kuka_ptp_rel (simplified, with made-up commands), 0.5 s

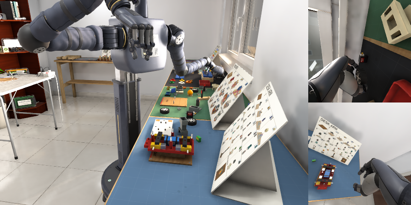R joints 88 77 -57 116 88 -84 25, 470 -330 1142, 0 0 -100, 97 26 0, 16, tips 15 25 124, 15 69 126, 6 44 74, -10 40 66, -22 39 59. L joints 157 147 -85 65 46 -53 -87, 1 879 810, -27 59 -77, -91 -42 -1, 32, tips 15 -14 124, 13 -78 125, 6 -45 63, -10 -42 56, -22 -42 51. Torso joints 679. Base. Camera 980 -722 1216, -71 62 -33, 66 75 0

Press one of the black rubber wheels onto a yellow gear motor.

R: PTP_REL {A1 -0.11, A2 0.32, A3 0.01, A4 0.18, A5 0.10, A6 0.21, A7 -0.08}
R: GRIP(16.3)
L: PTP_REL {A1 -3.67, A2 -0.21, A3 -0.94, A4 2.92, A5 1.55, A6 -1.50, A7 4.17}
L: GRIP(17.1)
